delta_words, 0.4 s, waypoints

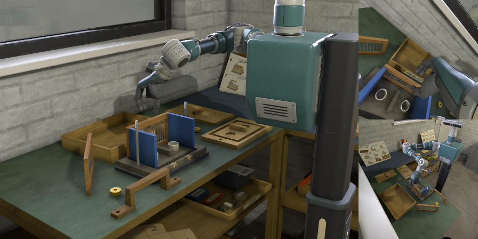R -106 453 1417, -1 100 2, -79 -2 61, 39, tips 15 20 124, 24 74 125, 6 74 125, -10 41 66, -22 39 60. Base. Camera 1486, 0 33 94, 100 1 0

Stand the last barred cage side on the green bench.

R left 2 down 38 tipaway 0 close 9t500507499i500496500m500494500r500500500l500500500 B500500500
